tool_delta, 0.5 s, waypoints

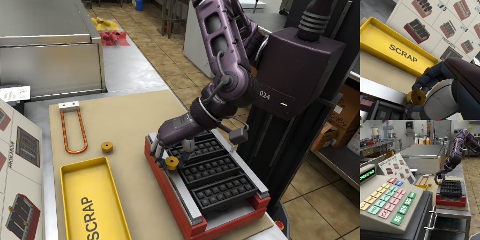R 24 371 348, 0 100 1, -99 0 -11, 21, tips 15 22 104, 20 55 105, 5 57 104, -8 33 55, -18 33 49. Base. Camera 484, 7 60 80, 99 -11 0

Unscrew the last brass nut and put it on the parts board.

R499500500500500378484t499522492i498489497m500490496r500500496l500500496 B501500500
